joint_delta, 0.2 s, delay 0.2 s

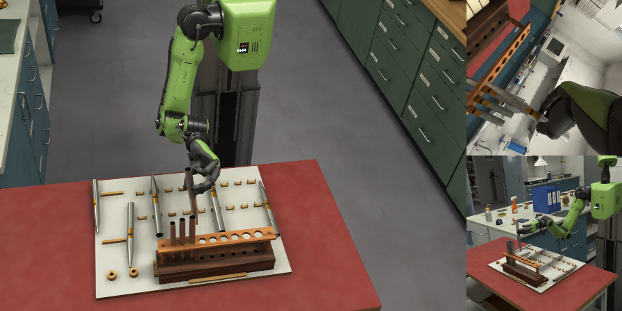R joints 17 17 116 -42 -68, 637 -288 1195, 75 -66 -3, 66 75 10, 12, tips 15 32 124, 23 59 125, 6 59 125, -9 36 63. Torso joints 797. Base. Camera 1529 -479 2167, -69 23 -68, 25 97 6

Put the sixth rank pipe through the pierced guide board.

R582430404483370488t503525490i499488496m500489495r500501499 B500500500
